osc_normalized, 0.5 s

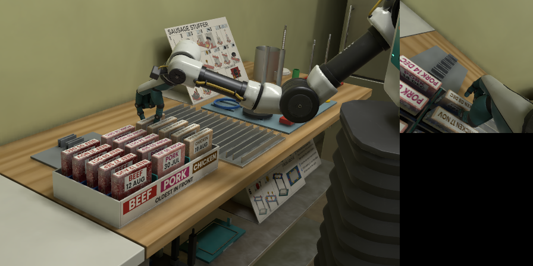R 629 -279 118, 0 0 -100, 88 -47 0, 19, tips 13 24 124, 15 71 126, 7 45 65, -10 41 57, -22 40 52. Base. Camera 384 1028 638, 7 -92 -39, -99 -10 6

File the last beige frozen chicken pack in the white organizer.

[-0.138, -0.060, 0.469, 0.000, 0.000, 0.000, 0.60, 0.007, 0.003, 0.000, 0.000, -0.014, 0.000, -0.006, -0.004, 0.036, -0.004, 0.010, 0.040, -0.003, 0.010, 0.028, 0.000, 0.000, 0.000]
